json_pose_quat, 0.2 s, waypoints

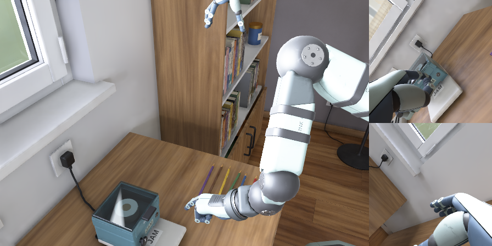R 570 7 1222, 0 0 -100, 100 0 0, 81, tips 13 -10 103, 18 89 104, 3 90 105, -11 90 102. L 479 365 869, 21 1 -98, -98 0 -21, 0, tips 28 -66 80, 25 -93 102, 5 -33 54, -8 -32 49. Camera 304 838 1498, 35 -75 -56, -91 -42 -2
{"right": {"position": [0.570, 0.007, 1.222], "rotation": [0.000, 0.707, 0.708, -0.001], "gripper": 0.081, "thumb": [0.013, -0.010, 0.103], "index": [0.018, 0.089, 0.104], "middle": [0.003, 0.090, 0.105], "ring": [-0.011, 0.090, 0.102]}, "left": {"position": [0.479, 0.365, 0.869], "rotation": [0.077, -0.704, 0.702, -0.072], "gripper": 0.000, "thumb": [0.028, -0.066, 0.080], "index": [0.025, -0.093, 0.102], "middle": [0.005, -0.033, 0.054], "ring": [-0.008, -0.032, 0.049]}}

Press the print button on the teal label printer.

{"done": true}
